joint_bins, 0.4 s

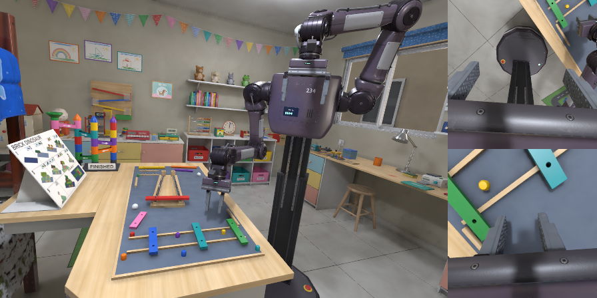R joints -14 -6 9 111 -11 -85 -13, 421 -233 75, 22 5 -98, 23 -97 0, 40. L joints 164 13 -124 110 -50 63 -172, 374 27 523, 0 0 -100, 0 -100 0, 110. Torso joints 832. Base. Camera 1144 97 484, -90 -39 -20, -41 91 10

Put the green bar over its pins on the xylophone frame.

140 129 95 113 102 121 103 92 128 128 128 128 128 128 128 255 128 128 128 128
